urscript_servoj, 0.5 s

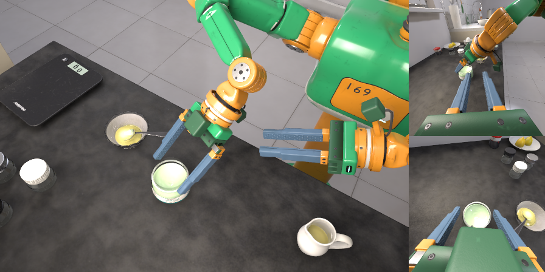R joints -44 123 46 128 -120 72 -85, 443 -262 72, 65 -26 -72, -38 -93 0, 80. L joints 67 28 -61 129 -123 48 26, 335 -125 149, 28 -91 -31, -96 -29 0, 28. Torso joints 605. Camera 651 -68 577, -50 -30 -81, -55 84 3
servoj([-0.7746, 2.1382, 0.8065, 2.2258, -2.0901, 1.2626, -1.4829]) # right
rq_move(1) # right
servoj([1.1761, 0.4887, -1.0723, 2.2444, -2.1513, 0.8409, 0.4561]) # left
rq_move(167) # left
set_torso([0.605])

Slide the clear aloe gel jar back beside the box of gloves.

servoj([-0.7873, 2.1384, 0.7972, 2.2235, -2.1105, 1.2509, -1.4728]) # right
rq_move(0) # right
servoj([1.1738, 0.4895, -1.0734, 2.2441, -2.1525, 0.8388, 0.4547]) # left
